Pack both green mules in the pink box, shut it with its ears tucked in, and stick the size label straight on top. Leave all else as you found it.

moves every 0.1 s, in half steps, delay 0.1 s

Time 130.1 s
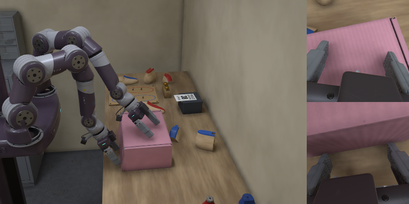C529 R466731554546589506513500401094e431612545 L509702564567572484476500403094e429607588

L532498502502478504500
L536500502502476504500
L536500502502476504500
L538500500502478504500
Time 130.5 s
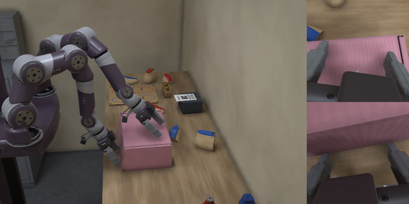C529 R466731554546589505512500401094e431612545 L517702564566575495492501400094e436606583

L540500500502478504500
L540504500501478506500
L538508500501478506500
L530512501502482504500
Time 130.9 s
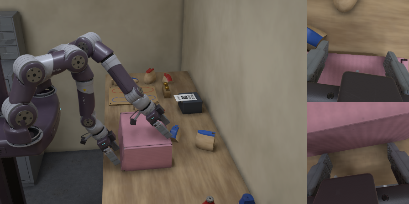C529 R466731554546589505512500401094e431612545 L525703564562578507508502400094e441613580

L524514501500488502500
L516516502
L510518501
L504512500
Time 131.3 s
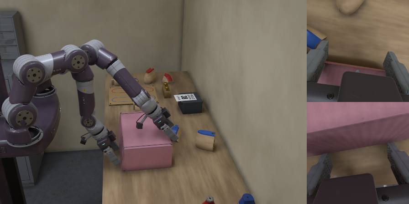C529 R466731554546589505512500401094e431612545 L529707564560579510514502401094e444619579

L500502500
hold
hold
hold
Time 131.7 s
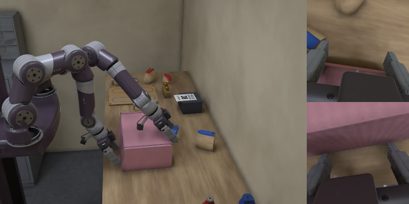C529 R466731554546589505512500401094e431612545 L530708564561579510514502401094e444619579

hold
L496498502
L492498501
L492498499
L492498497
L490498499
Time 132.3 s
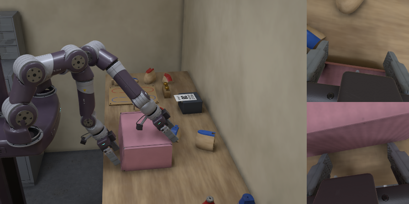C529 R466731554546589505512500401094e431612545 L529708564561579510514502401094e444619579

L490500499
L490500501
L488502501
L488502501
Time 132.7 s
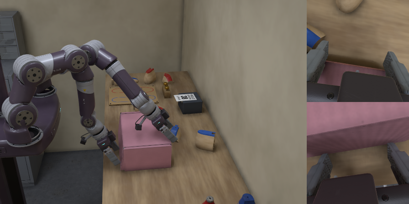C529 R466731554546589505513500401094e431612545 L528707564561578510514502401094e443617579

L486502500
L484504500
L484504500
L484506500502500502500
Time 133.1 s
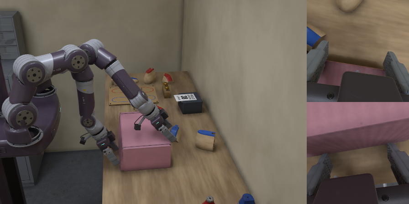C529 R465732553545589505512499401094e431611545 L527707564562578510514502401094e443617578

L482506500
L480506500
L480506500
L480506500
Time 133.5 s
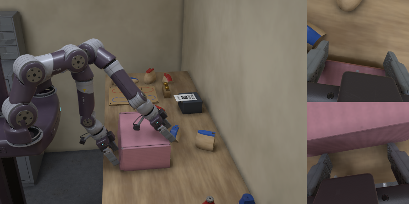C529 R465732553545589505512499401094e431611545 L526707563562578510514502401094e442616578

L480506500
L480508500
L478508500
L476510499
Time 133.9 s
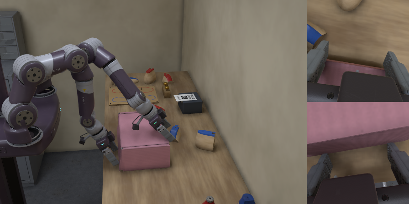C529 R465732553544589505512499401094e431611545 L525706563562577510514502401094e441615578

L476510499
L474512499
L476514499
L476516499
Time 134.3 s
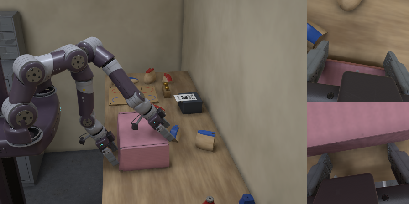C529 R464732553544590505512499401094e431611545 L524706563563577510514502401094e441614578

hold
hold
hold
hold
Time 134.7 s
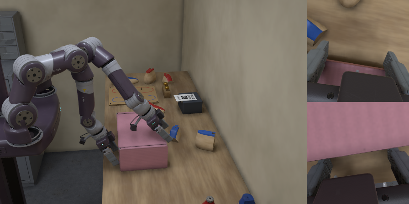C529 R465732553545589505512499401094e431612545 L523707563562578510514502401094e441614578

L486506500
L486508500
L486510500
L484512500
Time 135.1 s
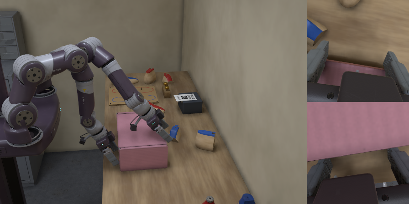C529 R465732553545589505512499401094e431611545 L523707563562578510514502401094e441614578

L484514500
L484516500
L484518500
L484520500
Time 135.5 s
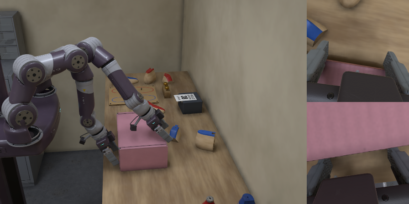C529 R465732553545589505512499401094e431612545 L523707563563577510514502401094e441615578

hold
hold
hold
R498496502 L490510501
R488492501 L496498502
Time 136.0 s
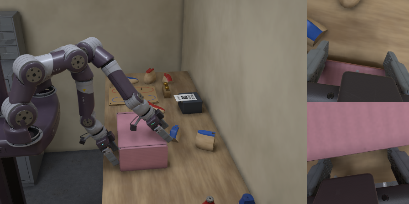C529 R465732554545589505512500401094e431611545 L523707563562578510514502401094e441615578

R476482495 L498476504
R473468489500498498500 L497452508
R474454483500494498500 L492440513
R480446478500490498500 L486446517500502498500
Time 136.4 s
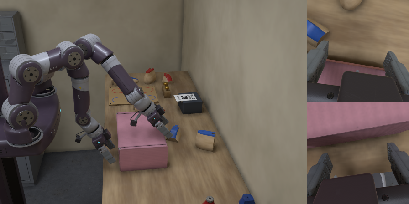C529 R460725551546588506514500401094e426606543 L522699565561579510514502401094e438609580

R487444470500486498500 L484454520498504498500
R494444463500482498500 L479460522498506498500
R499448456500478498500 L477466528498506498500
R499452452500478496500 L472470531498504496500
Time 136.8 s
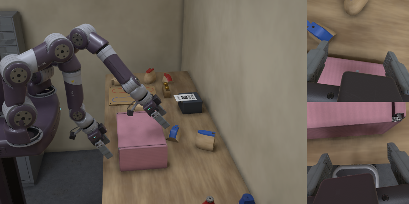C529 R458714544546588513527500404094e420595531 L519691569563577507510501400094e434600584

R501456452500478496500 L470474535498504498500
R506456450500478496500 L469478539
R510460449500478498500 L469480543
R516462447500480498500 L469480547
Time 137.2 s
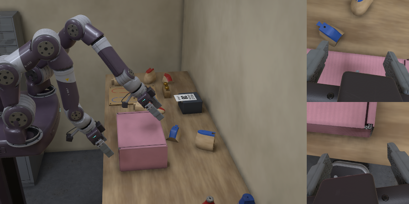C529 R459705533545586522543501410094e416588518 L513685577564577505508500400094e428593590

R518468448500482498500 L471482545
R518472452500482496500 L473486545
R515480459498484498500 L475492540
R511486471498490498500 L480496532
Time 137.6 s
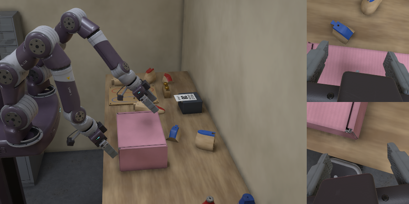C529 R463699524543585529555500416094e417584509 L507683586564577505508500400094e424588595

R506492485 L488498519
hold
R500498500500500500500
R500498500
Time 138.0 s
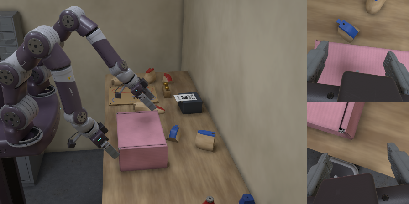C529 R464698522543585529556500417094e417583508 L506682588564577505508500400094e423588596

hold
hold
L498498500500500498500
hold
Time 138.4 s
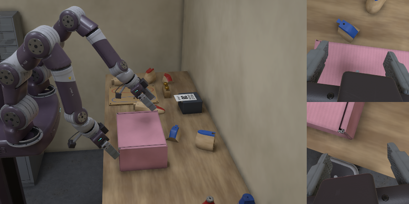C529 R464698521543585529556500417094e418583508 L506682588564577505508500400094e423588596

R498498502
R498498504
hold
hold
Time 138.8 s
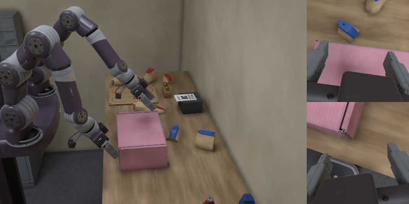C529 R464698522543585529556500417094e418583508 L506682588564576505508500400094e423588596

L498498502
hold
L499498506
L506498521498502500500
L516498552496502502500
L520502591494502503500
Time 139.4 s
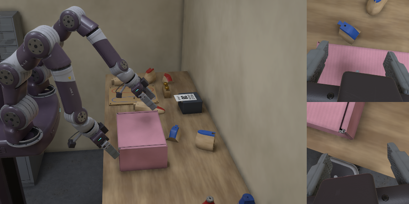C529 R464698522543585529556500417094e418583508 L508682593564577504507499400094e424588599

R500498502 L512508628493502507500
L492514662494500513500
L461520685496496522500
L430528691499492528500
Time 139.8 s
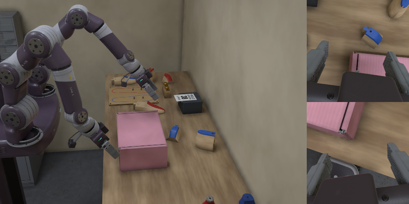C529 R464698522543585529556500417094e418583508 L507685625556583500507495400094e426589616

L409530679503488530500
L407528651505486529500
L424520604505488523500
L456510555504492515500
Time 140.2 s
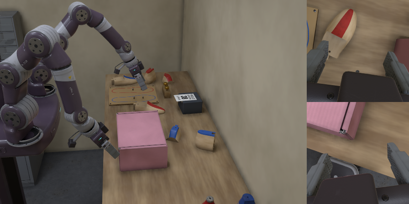C529 R464698522543585529556500417094e418583508 L490691656539592504515498401094e422590631

L484502514
hold
hold
hold
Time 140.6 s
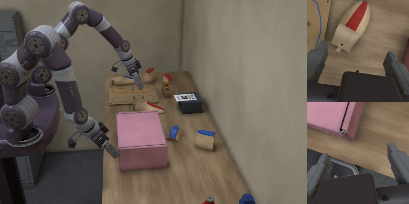C529 R464698522543585529556500417094e418583508 L489691658537593506517500401094e422590632

L498498500
hold
L500504502500504502500
L500512504501506506500
L501520506501508510500
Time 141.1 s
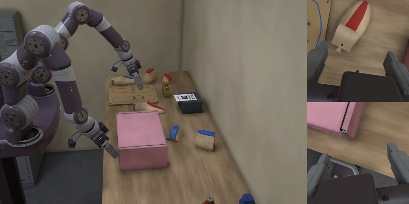C529 R464698522543585529556500417094e418583508 L489692659536593505515500401094e423591632

L503526506500512514500
L505528511500514516500
L505530513500516518500
L505530513500516518500
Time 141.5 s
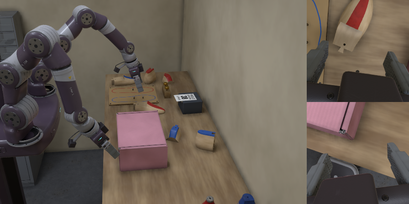C529 R464698522543585529556500417094e418583508 L490698661526597503506501400094e429598635

L505532513500516518500
L507532511500514518500
L509532511502514518500
L507532511502514516500
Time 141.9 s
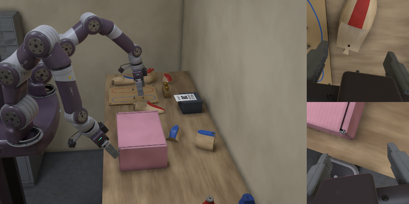C529 R464698522543585529556500417094e418583508 L491705664512599500494501400094e436608638

L505528511500514514500
L503522508501512512500
L501516506501508510500
L500508504
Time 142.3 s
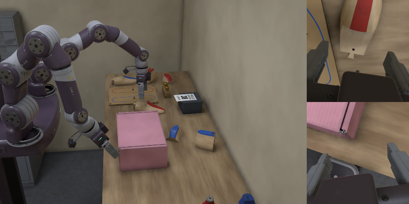C529 R464698522543585529556500417094e418583508 L493711666501600500485500401094e440616640

hold
hold
hold
hold
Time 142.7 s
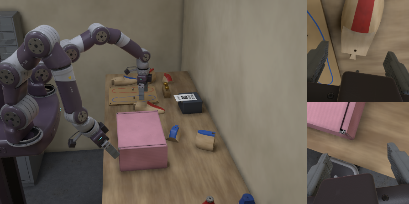C529 R464698522543585529556500417094e418583508 L493712666500600500484500401094e441617640

L502504498
L506512499
L508518499
L510524499
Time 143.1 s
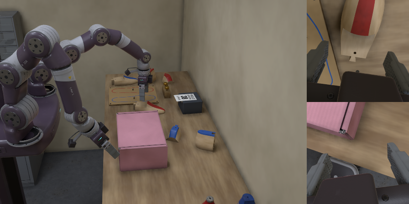C529 R464698522543585529556500417094e418583508 L494714666500600500484500401094e442619640

L512528499
L510532499
L508534499
L506536499
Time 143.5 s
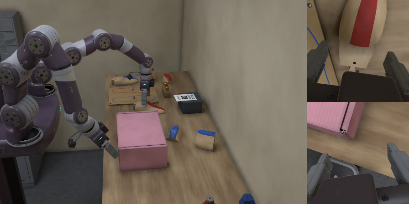C529 R464698522543585529556500417094e418583508 L497721666500600500484500401094e444626641

L502534498
L500532498
L500532498
L502530498
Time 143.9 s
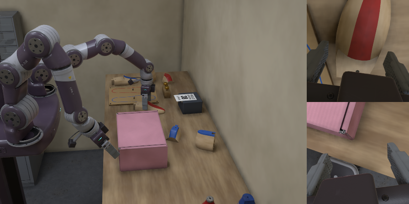C529 R464698522543585529556500417094e418583508 L497729666500600500484500401094e446632641

L500524498
L498518500
L498508500
hold
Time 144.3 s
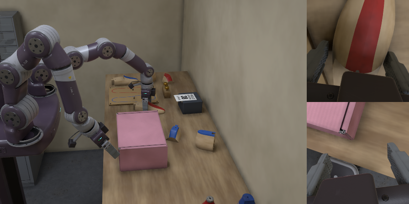C529 R464698522543585529556500417094e418583508 L498733666500600500484500401094e447636641

hold
L498498498500502500476
hold
L498498500500500500500
hold
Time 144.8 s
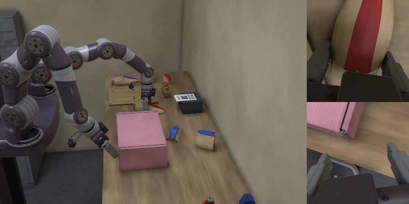C529 R464698522543585529556500417094e418583508 L498733666500600500483500401083e447636641

L498498500
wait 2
L498488498
L498478496
L499474492500494500500
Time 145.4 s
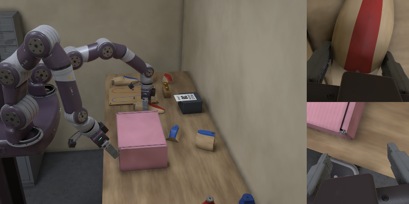C529 R464698522543585529556500417094e418583508 L498732666500600500484500401083e446634641

L499478490500486500500
L500484486500478500500
L502488484500472500500
L504492480500470500500
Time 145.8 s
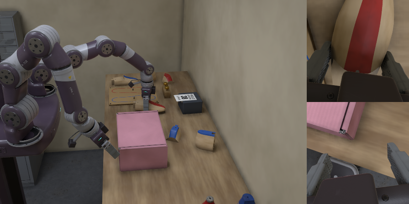C529 R464698522543585529556500417094e418583508 L498729664500600500496500400083e446631640

L504494478500468500500
L503494476500468498500
L503494476500468498500
L505494476500470500500
